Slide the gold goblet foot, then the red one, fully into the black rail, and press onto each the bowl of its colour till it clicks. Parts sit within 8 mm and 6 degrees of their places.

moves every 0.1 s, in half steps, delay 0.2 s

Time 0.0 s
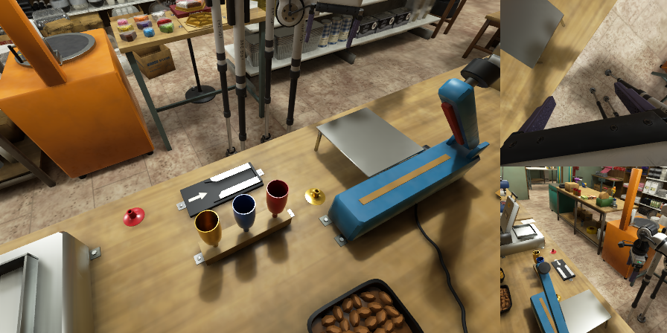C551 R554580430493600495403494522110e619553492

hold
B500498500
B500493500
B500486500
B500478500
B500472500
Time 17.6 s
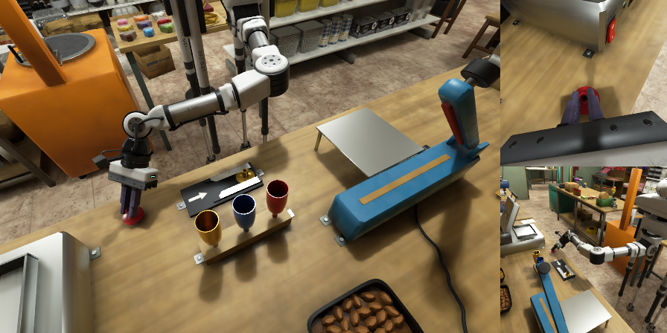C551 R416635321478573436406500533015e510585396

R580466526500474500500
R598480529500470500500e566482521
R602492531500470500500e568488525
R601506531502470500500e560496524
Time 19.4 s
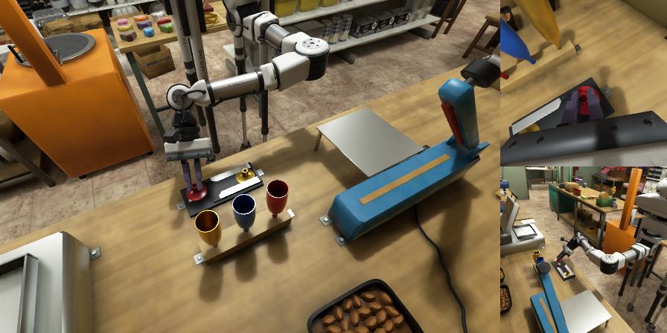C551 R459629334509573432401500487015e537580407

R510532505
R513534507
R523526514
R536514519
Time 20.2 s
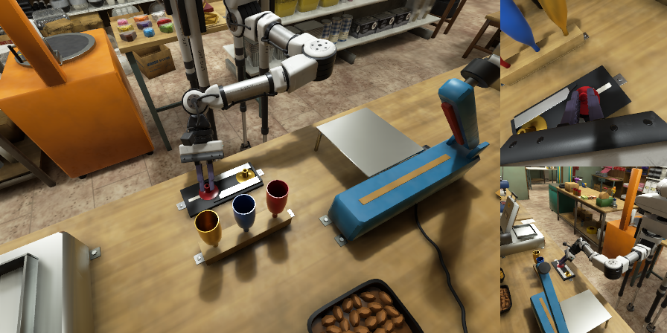C551 R467635339509573432401500487015e543583411

R548508525
R538506519
R529506514
R523506512
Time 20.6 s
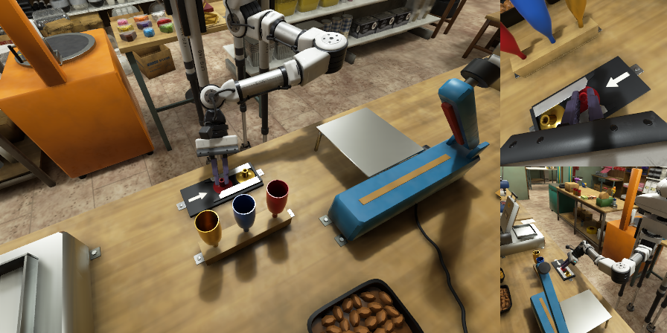C551 R476635343509572432401500487015e552582419

R515506507
hold
hold
hold
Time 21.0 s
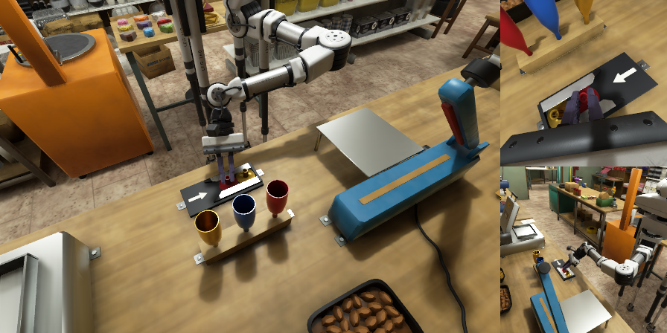C551 R479635345508573432401500488015e556582422

R502504502
R502502500502498500521
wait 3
R500500500
hold
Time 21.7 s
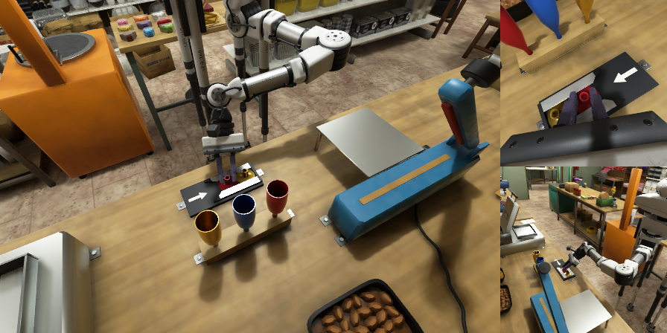C551 R480636345509573432401500487031e556582422

hold
R500500500
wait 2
R500490504
R500476506500500500503
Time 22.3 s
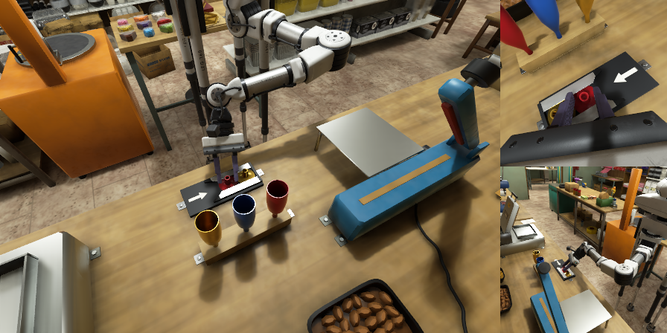C551 R480636345509573432401500487036e556582422

R504452506
R512436503500502500509
R531422488498504500500
R548420470496506498517
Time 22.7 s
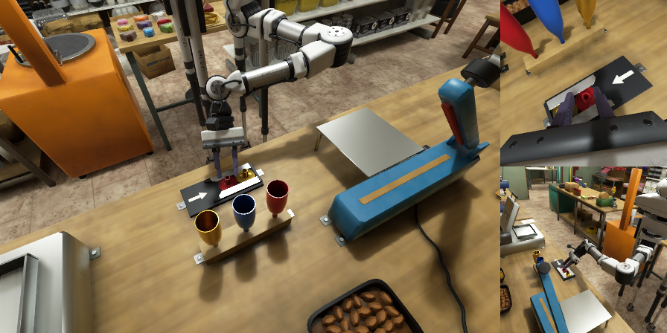C551 R480629346509573432401500487036e556579423

R563424457496506500500
R569432453496506500508
R574438448494506500500
R574446448494508498506e523478536
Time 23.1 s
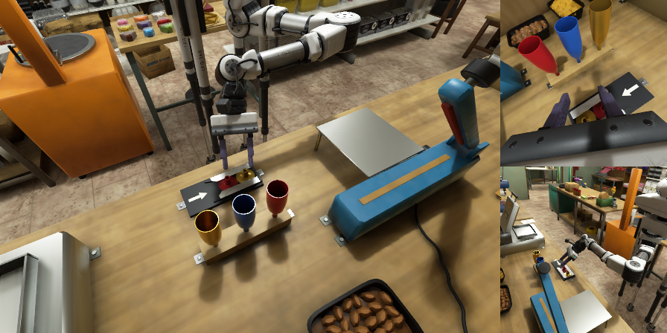C551 R490614340506572431400500491060e561572429

R573458451496506500500
R565470457496506500500
R548484468
R533494480
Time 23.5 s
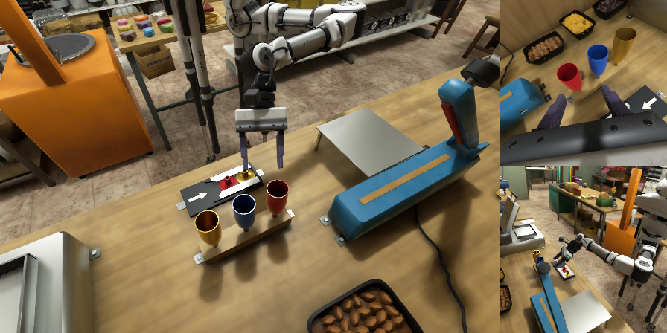C551 R505603330503569428400500495067e566568436

R513498489498500500500
hold
hold
hold
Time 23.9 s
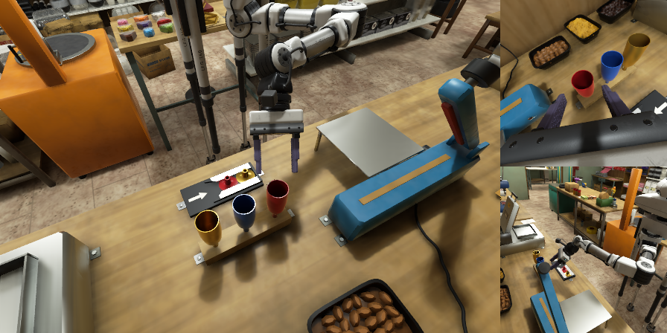C551 R511602327502568427400500497067e567568438

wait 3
R500506496
R499512488500500500496
R500522476
R500530468500500498495
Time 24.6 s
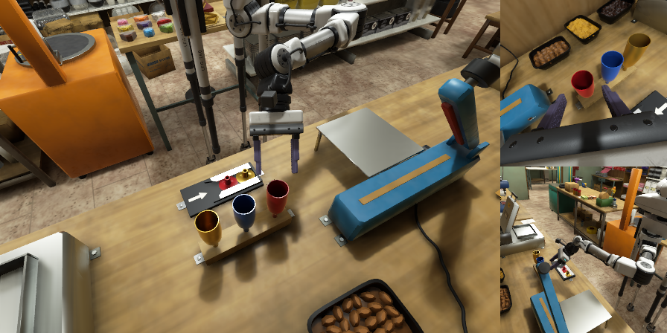C551 R511603326502568427400500496067e567569438

R502534466
R500530470
R500522478
R501516484
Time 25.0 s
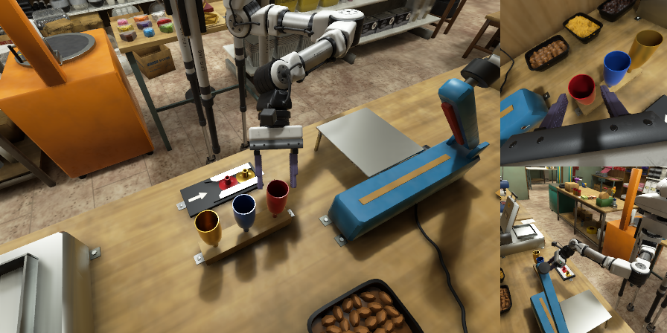C551 R511608320503568427400500497062e565572434

hold
hold
R500500500
R500500500500500500460
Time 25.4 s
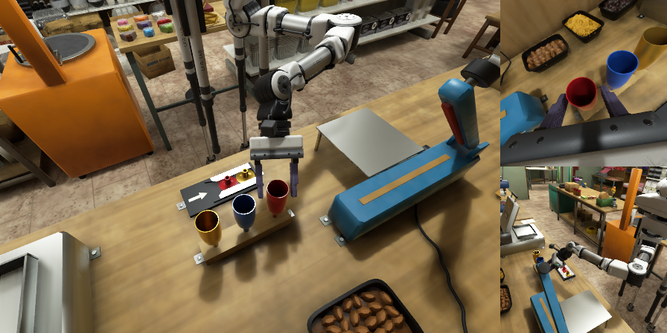C551 R511611317503568427400501496062e564574432

R500500500500500500460
R500500500500500500460
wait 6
R500500500500500500460
R500500500500500500490
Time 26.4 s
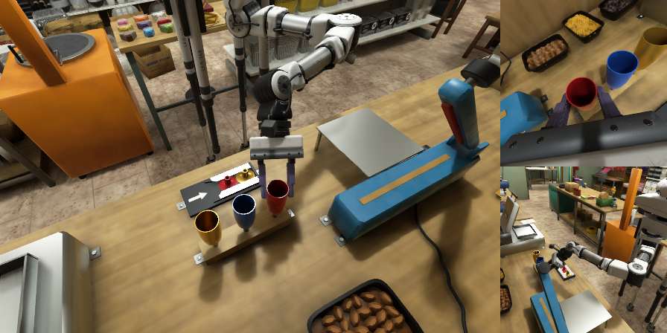C551 R511611317503568427400501496045e564574432

R500500500500500500490
R500500500500500500490
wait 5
R500488500
R500474500
R500454500
R500442498
R503434492
